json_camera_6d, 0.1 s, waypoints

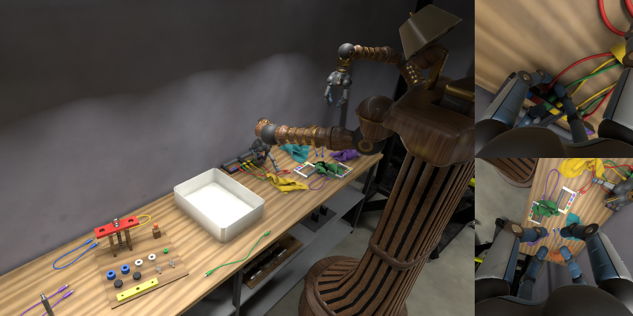R 546 -311 1795, -5 84 55, -41 -52 75, 44, tips 0 -32 178, 31 0 179, 0 31 178, -32 0 179. L 150 28 2091, -5 84 54, 68 43 -60, 162, tips 0 147 155, 19 0 179, 0 -34 132, -14 1 179. Base. Camera 1170, 5 -84 -54
{"right": {"position": [0.546, -0.311, 1.795], "rotation": [-0.911, 0.184, -0.369, -0.409, -0.516, 0.753], "gripper": 0.044, "thumb": [0.000, -0.032, 0.178], "index": [0.031, 0.000, 0.179], "middle": [0.000, 0.031, 0.178], "ring": [-0.032, 0.000, 0.179]}, "left": {"position": [0.150, 0.028, 2.091], "rotation": [0.735, -0.339, 0.587, 0.676, 0.429, -0.599], "gripper": 0.162, "thumb": [0.000, 0.147, 0.155], "index": [0.019, 0.000, 0.179], "middle": [0.000, -0.034, 0.132], "ring": [-0.014, 0.001, 0.179]}, "base": [0.000, 0.000, 0.000]}

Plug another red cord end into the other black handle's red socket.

{"right": {"position": [0.547, -0.311, 1.796], "rotation": [-0.911, 0.185, -0.368, -0.409, -0.516, 0.753], "gripper": 0.044, "thumb": [0.000, -0.032, 0.178], "index": [0.031, 0.000, 0.179], "middle": [0.000, 0.031, 0.178], "ring": [-0.032, 0.000, 0.179]}, "left": {"position": [0.152, 0.026, 2.098], "rotation": [0.629, -0.392, 0.671, 0.775, 0.380, -0.505], "gripper": 0.162, "thumb": [0.000, 0.148, 0.155], "index": [0.019, 0.000, 0.179], "middle": [0.000, -0.035, 0.133], "ring": [-0.014, 0.000, 0.179]}, "base": [0.000, 0.000, -0.001]}
